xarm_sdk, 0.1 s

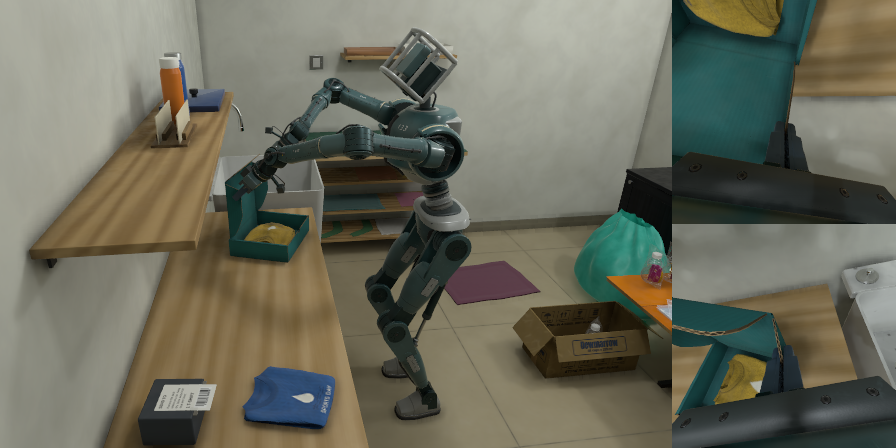R 608 -139 231, 71 6 -71, 8 -100 0, 2. L 692 109 229, 64 -29 -71, 41 91 0, 2. Base. Camera 591 1747 866, -13 -90 -42, -99 14 0
right.set_servo_cartesian([608.3, -139.0, 231.2, 179.9, -45.1, 4.8])
right.set_gripper_position(18)
left.set_servo_cartesian([692.3, 108.6, 228.6, 179.8, 44.8, 155.5])
left.set_gripper_position(18)
base.move(0.0, 0.0, 0.0)

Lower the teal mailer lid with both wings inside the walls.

right.set_servo_cartesian([611.3, -137.9, 231.2, 179.9, -45.1, 3.8])
right.set_gripper_position(0)
left.set_servo_cartesian([689.2, 107.3, 228.6, 179.8, 44.8, 157.5])
left.set_gripper_position(1)
base.move(0.2, 0.0, 0.0)
